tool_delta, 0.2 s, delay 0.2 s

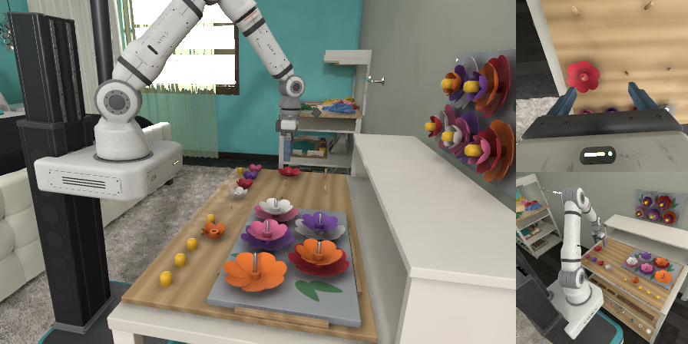R 106 281 1042, -1 100 0, -19 0 -98, 94. Base. Camera 1148, 0 32 95, 100 -1 0

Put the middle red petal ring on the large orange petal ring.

R502454538501501500500 B500500500
